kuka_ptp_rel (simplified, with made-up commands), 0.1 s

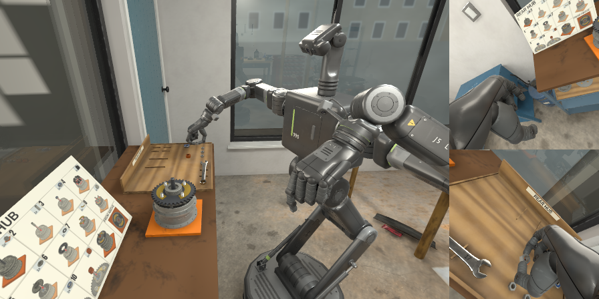R joints 87 99 -94 125 60 -54 46, 366 -440 100, 0 0 -100, 98 -17 0, 5, tips 18 32 106, 18 60 108, 6 44 63, -10 42 56, -22 41 51. L joints 78 85 -40 126 87 -91 39, 358 358 302, 0 -1 -100, -100 1 0, 33, tips 15 -14 124, 15 -80 125, 6 -43 74, -10 -40 66, -21 -39 60. Torso joints 316. Base. Camera 672 671 617, -35 -83 -43, -92 39 0

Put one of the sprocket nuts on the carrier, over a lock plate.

R: PTP_REL {A1 0.23, A2 -5.18, A3 1.24, A4 0.89, A5 -1.80, A6 -6.20, A7 7.82}
R: GRIP(0.0)
L: GRIP(32.7)
